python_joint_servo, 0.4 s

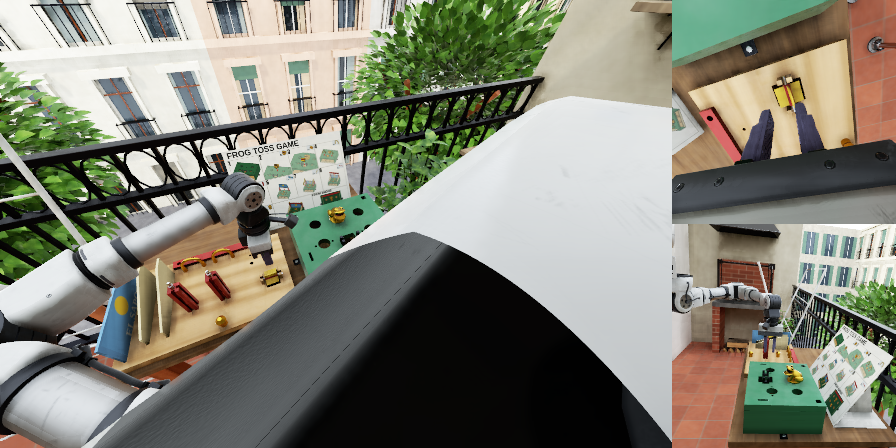R joints -37 95 88 122 86 88 30, 615 -168 130, 1 -1 -100, -90 43 -1, 26. Torso joints 607. Base. Camera 227 -55 639, 49 -47 -73, -69 -72 0
arm.servo_j([-0.649, 1.653, 1.543, 2.136, 1.499, 1.544, 0.532])
arm.gripper.move(0.026)
torso.move(0.607)
base.move(0.000, 0.000, 0.000)

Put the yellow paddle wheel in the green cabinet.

arm.servo_j([-0.687, 1.620, 1.609, 2.159, 1.564, 1.504, 0.479])
